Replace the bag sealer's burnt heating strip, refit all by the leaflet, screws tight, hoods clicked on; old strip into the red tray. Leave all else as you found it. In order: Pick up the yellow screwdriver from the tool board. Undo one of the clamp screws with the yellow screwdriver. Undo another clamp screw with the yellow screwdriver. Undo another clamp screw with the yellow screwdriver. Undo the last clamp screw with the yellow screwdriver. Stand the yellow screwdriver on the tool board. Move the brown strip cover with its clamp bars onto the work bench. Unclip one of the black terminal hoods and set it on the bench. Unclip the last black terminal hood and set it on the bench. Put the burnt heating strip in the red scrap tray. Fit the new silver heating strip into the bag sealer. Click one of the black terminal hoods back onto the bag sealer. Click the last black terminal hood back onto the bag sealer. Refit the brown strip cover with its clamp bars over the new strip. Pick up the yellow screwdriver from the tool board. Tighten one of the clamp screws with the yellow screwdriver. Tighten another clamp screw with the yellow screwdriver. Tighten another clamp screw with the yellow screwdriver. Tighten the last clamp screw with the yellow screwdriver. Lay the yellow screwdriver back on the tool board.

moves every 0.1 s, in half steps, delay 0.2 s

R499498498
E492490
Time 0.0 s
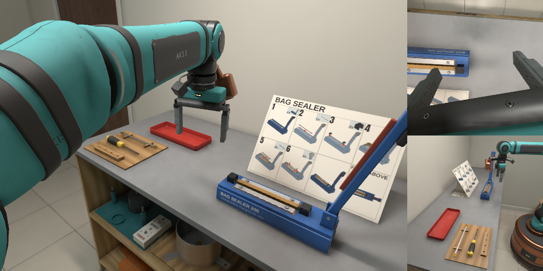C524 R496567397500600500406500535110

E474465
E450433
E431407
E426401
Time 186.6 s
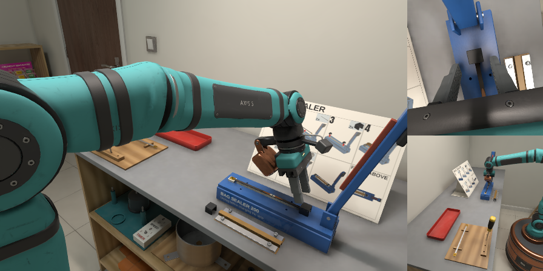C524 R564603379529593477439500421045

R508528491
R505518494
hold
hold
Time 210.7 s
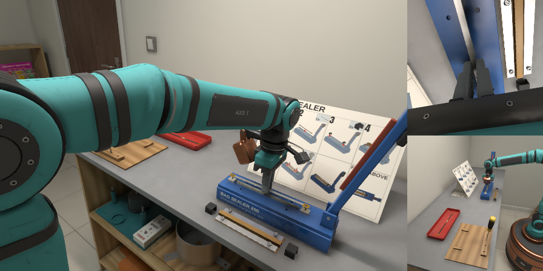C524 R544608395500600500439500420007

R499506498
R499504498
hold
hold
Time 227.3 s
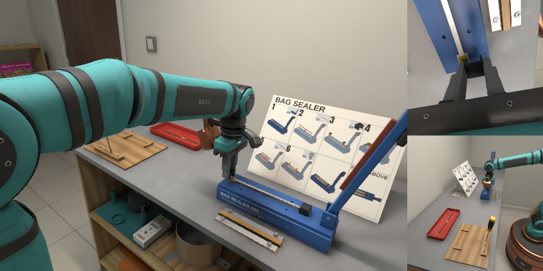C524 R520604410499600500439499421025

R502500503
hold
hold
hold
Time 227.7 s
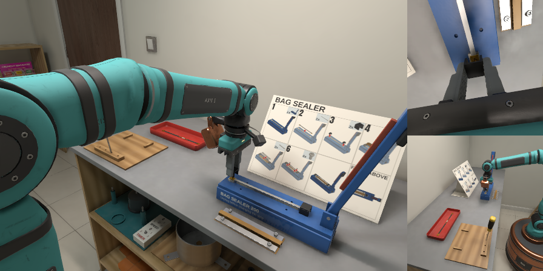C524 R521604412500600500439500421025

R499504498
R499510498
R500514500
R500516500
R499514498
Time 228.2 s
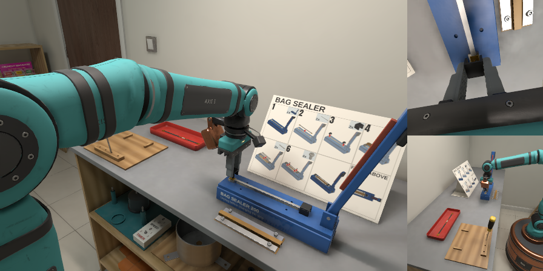C524 R521605412500600500439500421025

R499510498
R498506497
R496504495
R498506497
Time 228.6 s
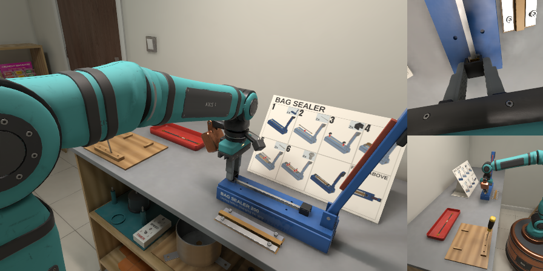C524 R522608412500600500439500421025

R499506498
hold
hold
hold
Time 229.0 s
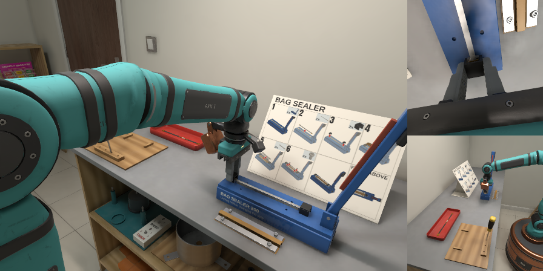C524 R521609412500600500439500421025

R499498498
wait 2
R499500498
R499504498
R499510498
R499514498
R499518498
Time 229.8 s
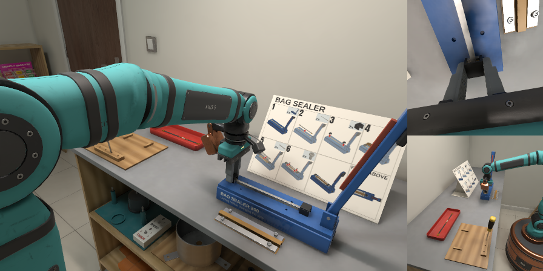C524 R522610412500600500439500421025

R499520498
hold
hold
R499516498
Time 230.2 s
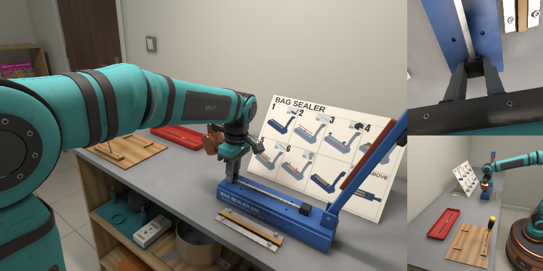C524 R521610412500600500439500421025

R499512498
R499506498
R499500498
R499496498
R499494498
hold
hold
hold
R499494498500500500519
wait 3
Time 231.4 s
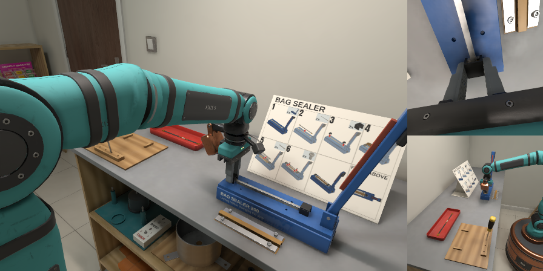C524 R522610412500600500439500421038

R499492498
R499478498
R499464498
R499454498
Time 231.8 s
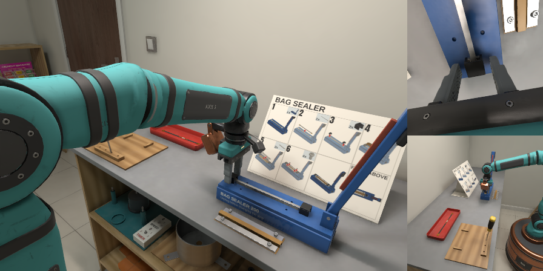C524 R522609412500600500439500421044

R500458493
R502468483
R507482460500500500494
R515490431
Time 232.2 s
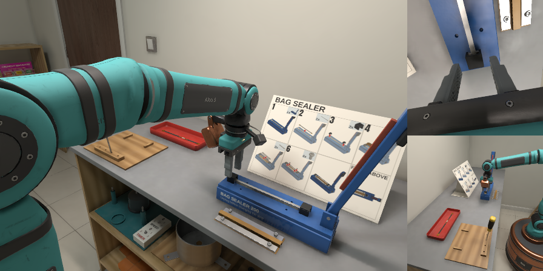C524 R522602411500600500439500421044

R522494397
R528496373
R531498366
R530500371
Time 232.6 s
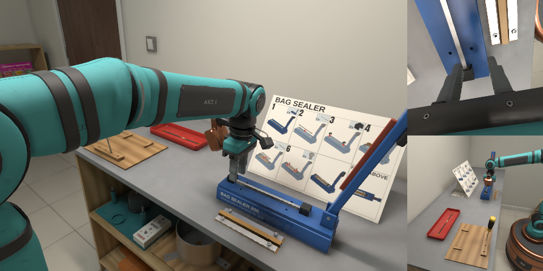C524 R525601398499600500439500421038

R524514396
R516538425
R509556456
R505560476
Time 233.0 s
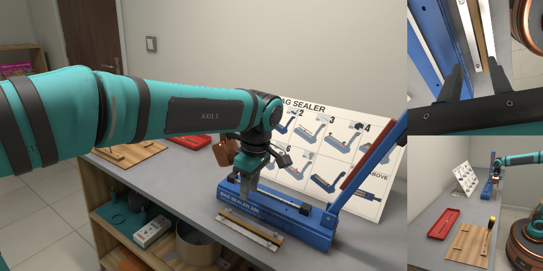C524 R529603381499600501439500421038

R501546492
R499528496
hold
hold
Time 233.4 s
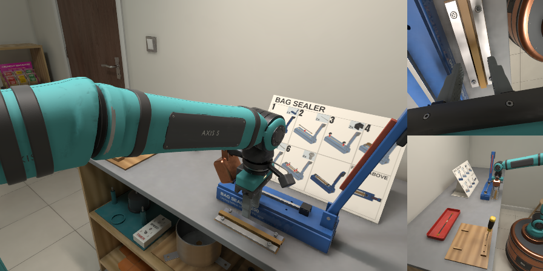C524 R530612377499600500439500421038

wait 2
R500506500
R498518501
R497536500
R497550500
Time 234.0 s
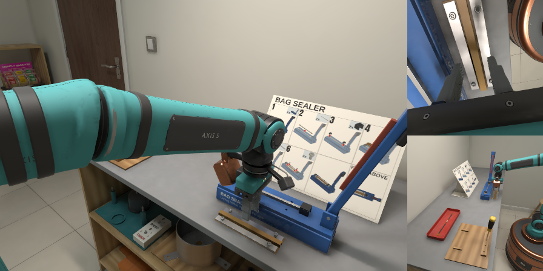C524 R530613377500600500439500421038

R497552500
R497546500
R499530498
R499518498
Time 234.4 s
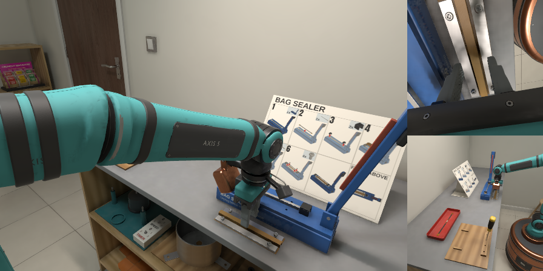C524 R530621377499600500439499421038

R499508498
hold
hold
R499498498500500500462
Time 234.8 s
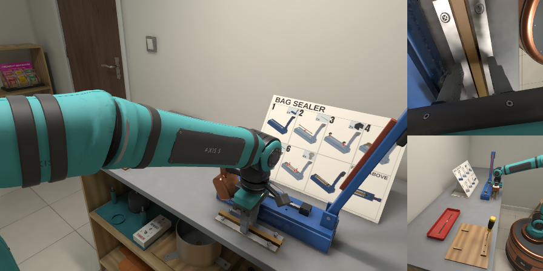C524 R530624377499600500439500421038

hold
hold
hold
hold
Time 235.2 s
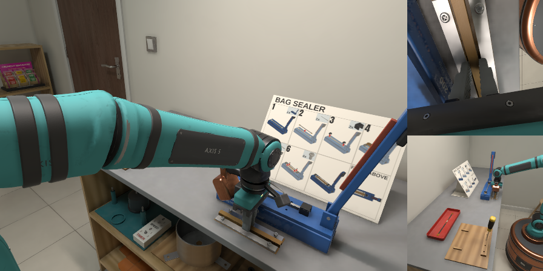C524 R530625377499600500439500421013

hold
R499486498
R499470498
R497440500
R497416500
R500398503
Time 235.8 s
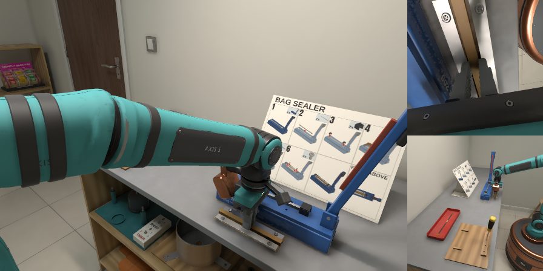C524 R530621377499600500439500421013

R507394510
R522412529
R541436550
R558464572
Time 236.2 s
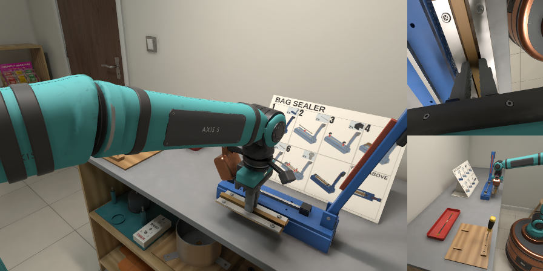C524 R531605379500600500439500421013

R567484584
R557500575
R543510556
R523514530
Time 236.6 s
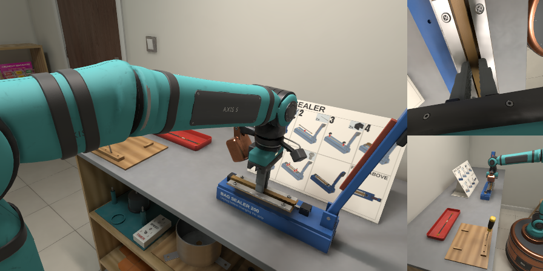C524 R541601391499600499439499421013

R509514511
hold
hold
hold
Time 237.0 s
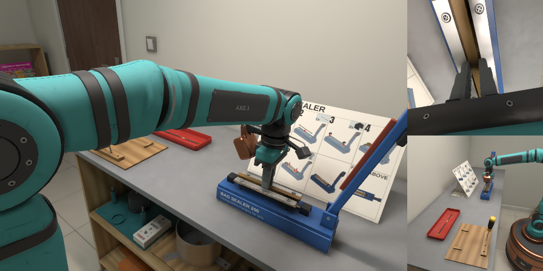C524 R544604395499600500439499421013

hold
R499502498
R499506498
R497512500
R497516500
R497516500
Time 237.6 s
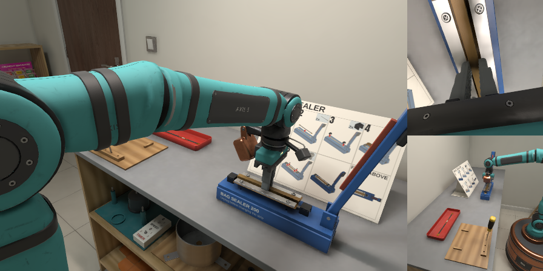C524 R544605395499600500439499421013

R499512498
hold
hold
hold
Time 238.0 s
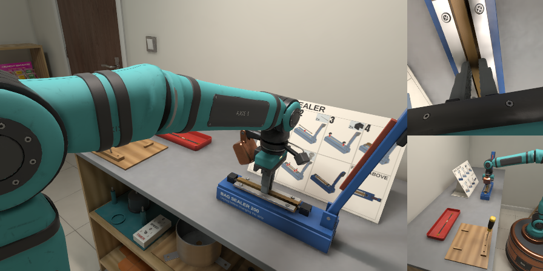C524 R544608395499600500439499421013

hold
R497498500
R497500500
R497502500
R499504498
